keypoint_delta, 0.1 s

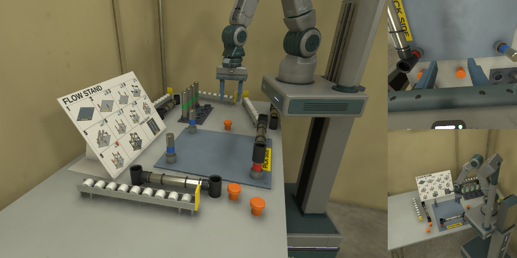R 142 277 868, 0 100 -1, -95 0 30, 54. Base. Camera 1227, 0 43 90, 100 0 0

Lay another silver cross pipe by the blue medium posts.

R457503557498500503497498502 B500500500
